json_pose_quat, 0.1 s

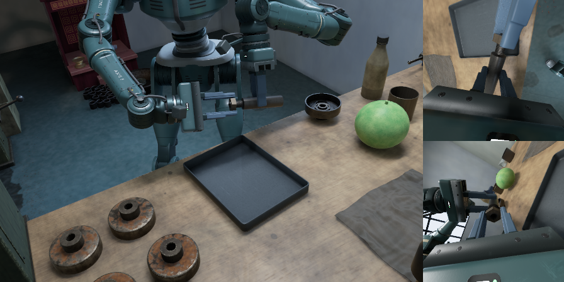R 521 180 995, -30 95 -12, 63 10 -77, 31. L 497 247 991, 37 7 -93, -87 -33 -37, 27. Camera 1254 243 1445, -79 -13 -60, -10 99 -8
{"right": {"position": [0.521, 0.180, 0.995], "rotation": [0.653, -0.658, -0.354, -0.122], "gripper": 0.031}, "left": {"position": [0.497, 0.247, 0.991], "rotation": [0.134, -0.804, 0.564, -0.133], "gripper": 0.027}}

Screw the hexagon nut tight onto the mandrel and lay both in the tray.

{"right": {"rotation": [0.660, -0.730, -0.166, 0.051], "gripper": 0.022}, "left": {"position": [0.497, 0.247, 0.994], "rotation": [0.135, -0.806, 0.560, -0.135], "gripper": 0.000}}
